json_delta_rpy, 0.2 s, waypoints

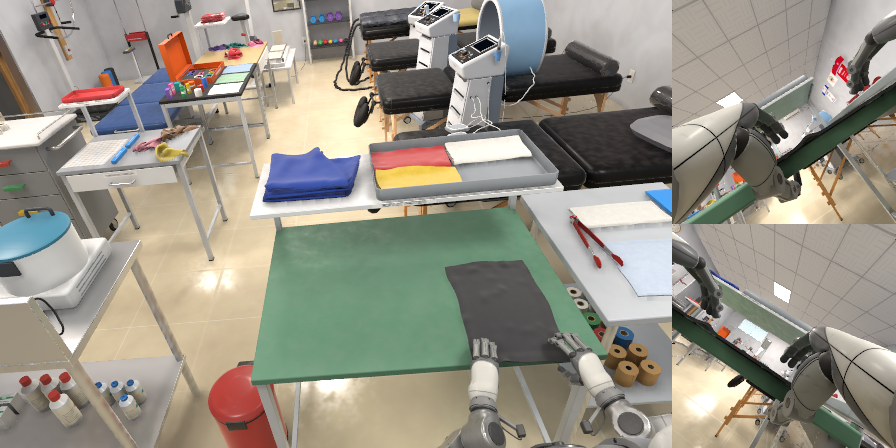R 576 -61 1, 83 16 -53, 52 10 85, 69, tips 12 8 134, 24 93 135, 6 94 135, -11 94 131. L 587 131 3, 81 -25 -53, -51 15 -85, 69, tips 12 -8 134, 25 -93 135, 7 -94 136, -11 -94 132. Base. Camera -148 493 1028, 82 0 -57, -7 -99 -10

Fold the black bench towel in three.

{"right": {"position": {"x": -0.5, "y": -0.2, "z": -0.9}, "grip": 0.64, "thumb": {"thumb_x": 0.0, "thumb_y": 2.0, "thumb_z": 0.0}, "index": {"index_x": 0.0, "index_y": -2.0, "index_z": 0.0}, "middle": {"middle_x": 0.0, "middle_y": -2.0, "middle_z": 0.0}, "ring": {"ring_x": 0.0, "ring_y": -2.0, "ring_z": 0.0}}, "left": {"position": {"x": -2.3, "y": 0.7, "z": -2.0}, "grip": 0.64, "thumb": {"thumb_x": 0.0, "thumb_y": -2.0, "thumb_z": 0.0}, "index": {"index_x": 0.0, "index_y": 2.0, "index_z": 0.0}, "middle": {"middle_x": 0.0, "middle_y": 2.0, "middle_z": 0.0}, "ring": {"ring_x": 0.0, "ring_y": 1.0, "ring_z": 0.0}}, "base": {"forward": -0.1, "left": 0.0, "turn_left": 0.0}}
